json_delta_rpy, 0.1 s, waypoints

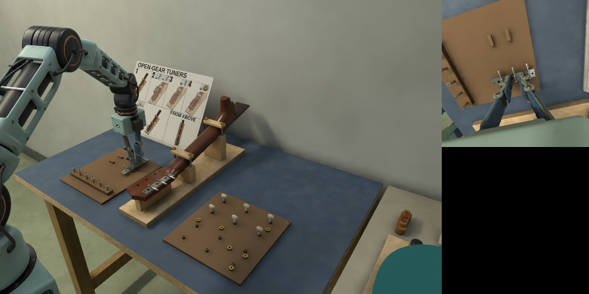R 555 328 32, 0 0 -100, 99 10 0, 19. Base. Camera -5 -602 672, 64 59 -50, 67 -74 -2

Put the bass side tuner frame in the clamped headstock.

{"arm": {"position": {"x": -0.2, "y": 0.0, "z": 0.6}, "rotation": {"roll": 0.2, "pitch": -0.5, "yaw": 0.0}, "grip": 0.00}, "base": {"forward": 0.0, "left": 0.1, "turn_left": 0.0}}
